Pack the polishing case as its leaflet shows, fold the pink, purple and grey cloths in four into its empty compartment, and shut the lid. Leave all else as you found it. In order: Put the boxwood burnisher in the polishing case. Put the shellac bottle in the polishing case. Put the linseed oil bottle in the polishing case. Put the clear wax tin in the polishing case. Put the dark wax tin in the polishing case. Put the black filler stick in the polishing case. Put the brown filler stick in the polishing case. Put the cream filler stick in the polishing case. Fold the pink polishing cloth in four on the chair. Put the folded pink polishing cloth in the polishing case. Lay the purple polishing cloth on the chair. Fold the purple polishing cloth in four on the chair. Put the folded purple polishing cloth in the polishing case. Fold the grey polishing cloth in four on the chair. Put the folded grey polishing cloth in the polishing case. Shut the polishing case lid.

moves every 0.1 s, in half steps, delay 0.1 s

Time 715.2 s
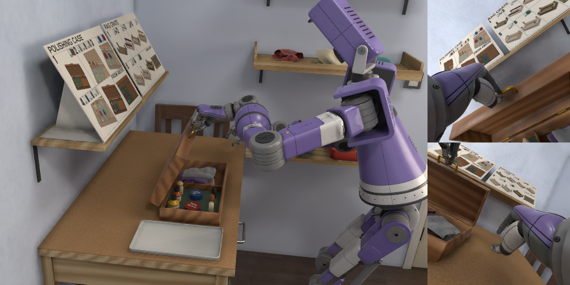C523 R526679673428568490431428507015t515526624i515568625m506544575r490540566e651671671 L489641601443582506582557492000t516460624i517448624m506455563r490457556e543623520

L547518497499500506500e507516493
L547518497500500504500e508514495
L545520496500498504500e508516497
L542522495500498504500e508516497
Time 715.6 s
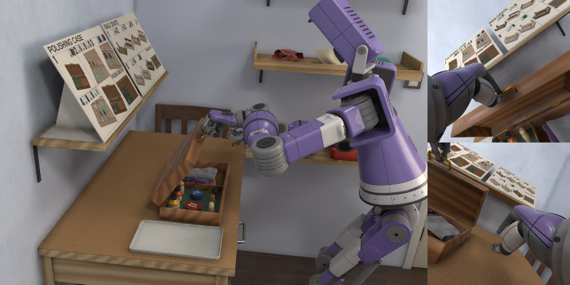C523 R526679673428568490431428507015t515526624i515568625m506544575r490540566e651671671 L498646600440579506579561492000t517459623i517448624m506455563r490457556e545627519

L540524496500500504500e508520497
L540526496500500504500e508520497
L540528496500500504500e509520499
L538530497499500506500e512522500
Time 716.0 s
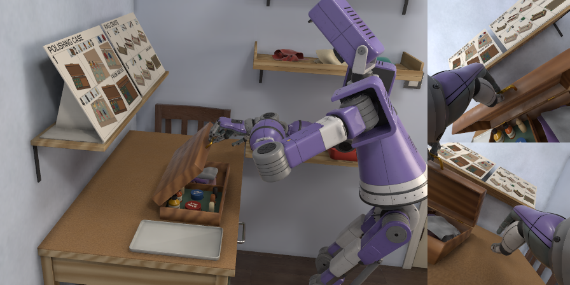C523 R526679673428568490431428507015t515526624i515568625m506544575r490540566e651671671 L506652599437577507577564492000t517458623i517448624m506455563r490457556e547631519

L538532497499500506500e513524502
L537534498500500504500e511524503
L534536498500500504500e511524503
L534536498500500504500e511524503
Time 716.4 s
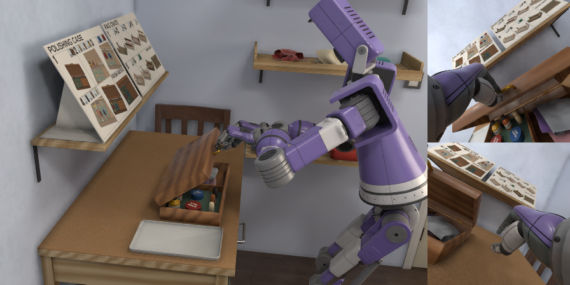C523 R526679672428568490431428507015t515526624i515568625m507544575r490540566e651671671 L513659599433574507574567492000t517457623i517448624m506455563r490457556e550637519

L531538497500500504500e514524503
L529538498499500506500e514524503
L528542499499500506500e515524505
L528544499500500504500e515524505
